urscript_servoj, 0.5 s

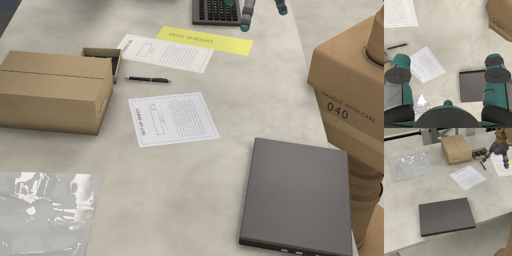R joints 35 5 120 0 90 -123, 377 -241 278, 0 0 -100, 3 100 0, 133, tips 0 -80 120, 70 40 120, -70 40 120. Torso joints 224. Camera 1387 549 910, -56 -54 -62, -72 69 4
servoj([0.6070, 0.0879, 2.0924, -0.0010, 1.5710, -2.1462])
rq_move(0)
set_thumb([0.000, -0.080, 0.120])
set_index([0.070, 0.040, 0.120])
set_middle([-0.070, 0.040, 0.120])
set_torso([0.224])

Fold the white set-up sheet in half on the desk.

servoj([0.5468, 0.4056, 2.2582, -0.0022, 1.5740, -1.8613])
